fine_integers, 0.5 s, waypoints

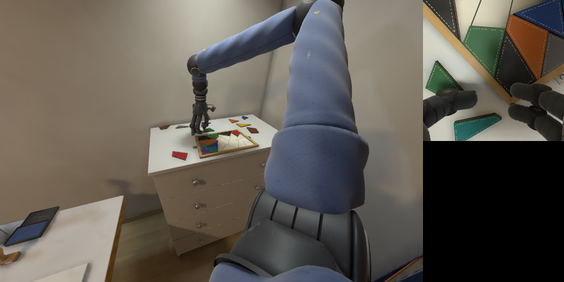R 627 -622 40, -1 3 -100, -22 98 3, 41, tips 0 -33 159, 15 31 161, -15 31 161. Base. Head -51 32. Camera 110 -78 433, 53 -66 -53, -78 -63 0
62721,-62224,4048,3460,-31133,-460,4120,0,-3259,15876,1517,3122,16073,-1517,3100,16059,0,0,0,-8908,5501

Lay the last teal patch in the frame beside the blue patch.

71713,-65333,2095,-9679,-29930,-236,4138,0,-3279,15880,1517,3131,16064,-1517,3109,16050,4,3,0,-8903,5502
